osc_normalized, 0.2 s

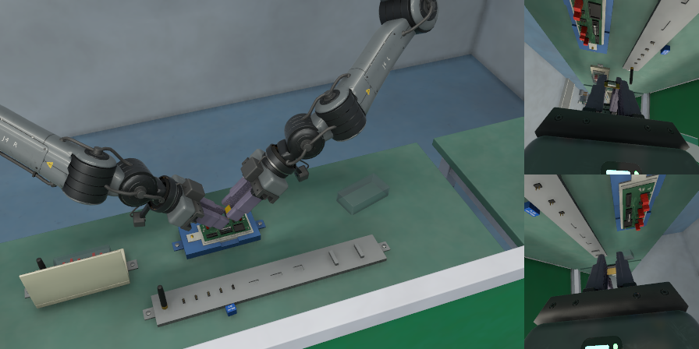R 280 -21 134, 0 70 -71, -100 0 0, 19. L 280 9 151, 0 -71 -71, 100 0 0, 27. Base. Camera 999 -158 969, -68 22 -70, 31 95 -1

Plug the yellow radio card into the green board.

[0.000, 0.000, 0.000, 0.000, 0.000, 0.000, 0.27, 0.000, 0.000, 0.000, 0.000, 0.000, 0.000, 0.64, 0.000, 0.000, 0.000]
